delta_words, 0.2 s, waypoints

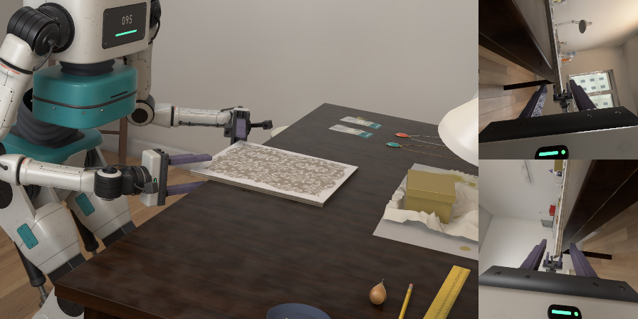R -20 671 1850, 83 0 56, 0 100 0, 60. L 68 672 2075, 1 0 -100, 0 -100 0, 60. Camera 676, 3 32 95, 100 -10 0

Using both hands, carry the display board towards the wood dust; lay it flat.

R right 0 close 40 L right 0 tipaway 0 close 40
